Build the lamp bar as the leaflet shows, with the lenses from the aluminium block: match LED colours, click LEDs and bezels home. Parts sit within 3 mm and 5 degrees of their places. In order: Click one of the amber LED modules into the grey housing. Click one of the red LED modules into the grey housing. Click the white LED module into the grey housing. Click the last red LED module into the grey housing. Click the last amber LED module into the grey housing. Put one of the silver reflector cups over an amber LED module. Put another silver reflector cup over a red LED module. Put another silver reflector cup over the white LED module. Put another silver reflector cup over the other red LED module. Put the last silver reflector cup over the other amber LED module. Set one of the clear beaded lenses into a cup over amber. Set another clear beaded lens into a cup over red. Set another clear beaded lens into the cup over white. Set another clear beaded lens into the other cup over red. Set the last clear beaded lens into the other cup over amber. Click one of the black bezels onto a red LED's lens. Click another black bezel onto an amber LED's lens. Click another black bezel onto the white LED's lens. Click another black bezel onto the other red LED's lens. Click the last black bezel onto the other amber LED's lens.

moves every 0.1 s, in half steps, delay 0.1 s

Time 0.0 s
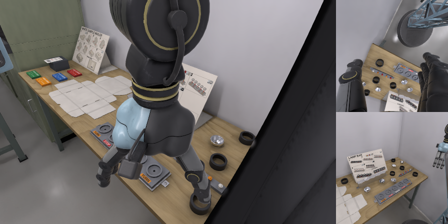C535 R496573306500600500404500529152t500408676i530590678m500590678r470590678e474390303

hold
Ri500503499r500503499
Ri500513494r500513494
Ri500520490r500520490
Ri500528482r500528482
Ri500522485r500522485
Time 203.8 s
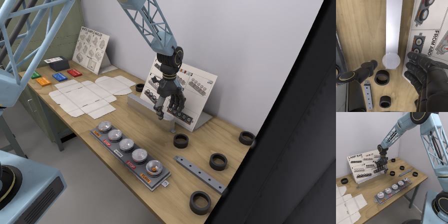C535 R504629442502600502568497573076t500449676i530548678m500549678r470548678e452482372

R500528500t500505500m500495500
R500522500t500505500i500495500m500495500r500495500
R499514499t500505500i500495500m500495500r500495500
Rt500505500i500495500m500495500r500495500
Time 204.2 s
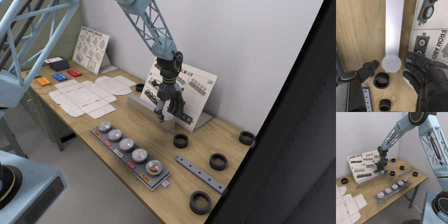C535 R504634442502600502568498573065t500455676i530542678m500543678r470542678e454484374

Rt500505500i500495500m500495500r500495500
Rt500505500i500495500m500495500r500495500
Rt500505500i500495500m500495500r500495500
Rt500505500i500495500m500495500r500495500
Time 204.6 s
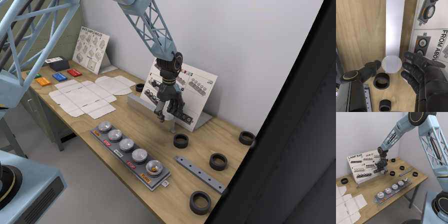C535 R504634441502600502568498573055t500460676i530537678m500538678r470537678e454484374

Rt500500499i500495500m500499500r500495500
Rt500499500i500495500r500495500
Ri500495500r500495500
Ri500495500r500495500
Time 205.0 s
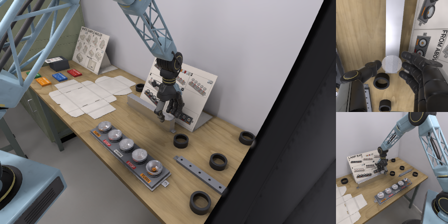C535 R504634441502600502568498573055t500459676i530530678m500537678r470530678e454484374

Ri500495500r500495500
Ri500495500r500495500
Ri500495500r500495500
Ri500495500r500495500
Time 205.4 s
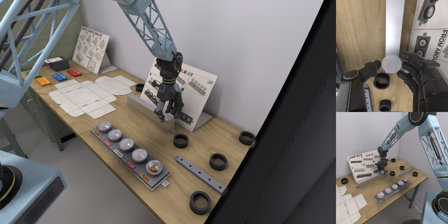C535 R504634442502600502568497573055t500459676i530525678m500537678r470525678e454484374

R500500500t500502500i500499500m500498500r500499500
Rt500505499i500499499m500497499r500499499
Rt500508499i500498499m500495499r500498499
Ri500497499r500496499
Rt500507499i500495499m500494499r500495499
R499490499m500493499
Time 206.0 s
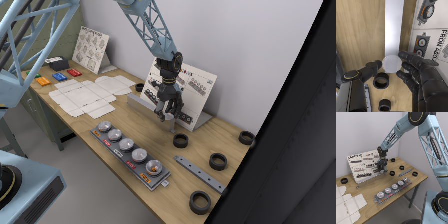C535 R504634442502600502568497573052t500462676i530525678m500538678r470525678e454484374

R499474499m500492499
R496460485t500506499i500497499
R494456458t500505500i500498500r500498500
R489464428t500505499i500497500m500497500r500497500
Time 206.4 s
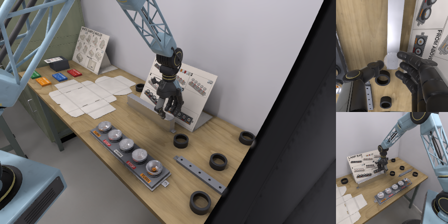C535 R503628438502600502568497573040t500468675i530521677m500530677r470521677e451479370

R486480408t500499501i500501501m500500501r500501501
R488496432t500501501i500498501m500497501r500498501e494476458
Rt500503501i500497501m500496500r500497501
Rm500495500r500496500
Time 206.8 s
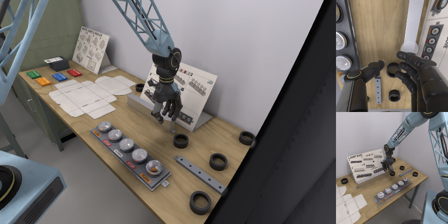C535 R501625425502600502568497573034t500470676i530518678m500527678r470518678e449474361

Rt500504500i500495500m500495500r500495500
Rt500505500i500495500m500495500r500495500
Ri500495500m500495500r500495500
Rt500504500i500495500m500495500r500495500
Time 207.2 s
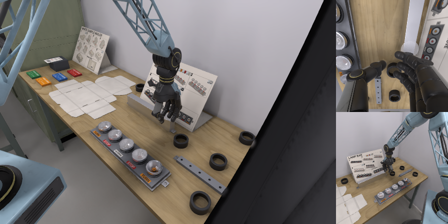C535 R501625426502600502568498573023t500475676i530513678m500521678r470513678e449474361

Rt500499500i500510500m500502500r500510500
Rt500495500i500515500m500507500r500515500
Rt500491500i500518500m500511500r500518500
Rt500489500i500515500m500512500r500515500
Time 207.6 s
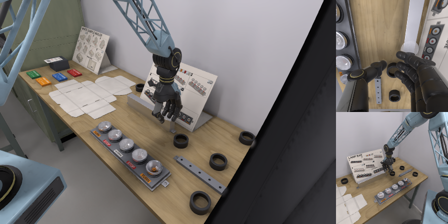C535 R501625426502600502568498573031t500472676i530525678m500526678r470524678e449474361

Rt500488500i500513500m500512500r500513500
Rt500488500i500512500m500512500r500513500
Rt500488500i500512500m500512500r500512500
Rt500487500i500512500m500512500r500512500
